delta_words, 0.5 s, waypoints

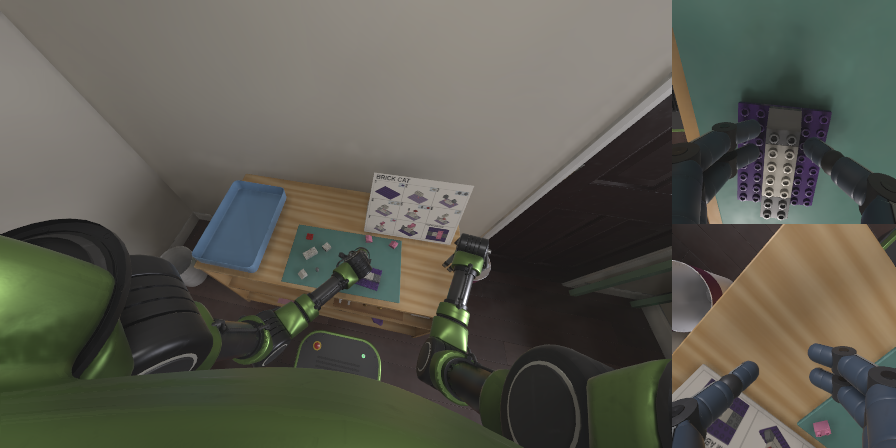R 465 839 337, 0 100 0, -77 0 -63, 42, tips 0 -30 145, 12 29 146, -12 29 146. L 93 931 336, 0 100 0, 32 0 95, 36, tips 0 25 144, 12 -28 146, -12 -28 147. Base. Camera 984, 0 85 52, 100 0 0

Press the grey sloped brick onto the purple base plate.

R right 0 close 1t500500500i500499500m500500500 L left 17 up 7 away 7 tipnear 6 ccw 53 tipright 1 open 5t500504501i500499500m500500500 B500500500
